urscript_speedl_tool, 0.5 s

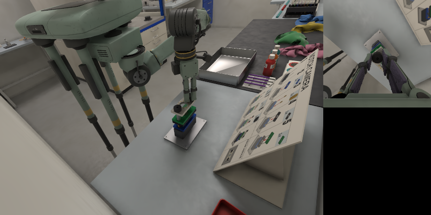R 42 365 494, 0 100 0, 20 0 -98, 26. Base. Camera 532, -10 64 76, 99 16 0

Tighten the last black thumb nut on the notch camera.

speedl(in_tool([0.000, 0.000, -0.002, 0.00, 0.00, 2.04]), a=5)
rq_move(220)
set_base([0.000, 0.000, 0.000])
